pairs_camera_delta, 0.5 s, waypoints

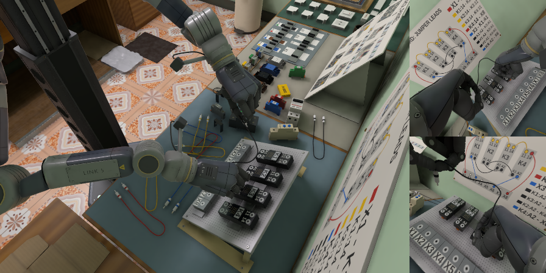R 84 113 693, 52 41 75, 83 -3 -56, 0, tips 18 40 104, 20 50 106, 6 45 63, -10 43 56, -22 42 51. L 94 -42 684, 26 73 64, -49 -47 73, 0, tips 18 -39 106, 19 -50 108, 7 -45 63, -10 -43 56, -22 -42 51. Base. Camera 734, -5 -59 -80

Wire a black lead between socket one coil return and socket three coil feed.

R: position x=+5 y=+18 z=+13 rotation rx=-0.1 ry=-0.6 rz=+1.0 grip=+1 thumb thumb_x=+1 thumb_y=+12 thumb_z=-5 index index_x=+2 index_y=-12 index_z=-6 middle middle_x=+0 middle_y=+0 middle_z=+1 ring ring_x=+0 ring_y=+0 ring_z=+0 little little_x=+1 little_y=-1 little_z=+1 | L: position x=+1 y=+1 z=+0 rotation rx=+0.1 ry=-0.1 rz=+0.1 thumb thumb_x=+1 thumb_y=-10 thumb_z=-6 index index_x=+2 index_y=+9 index_z=-6 middle middle_x=+0 middle_y=+0 middle_z=+0 ring ring_x=+0 ring_y=+0 ring_z=+0 little little_x=+0 little_y=+0 little_z=+0 | base forward=+0 left=+0 turn_left=+0.0
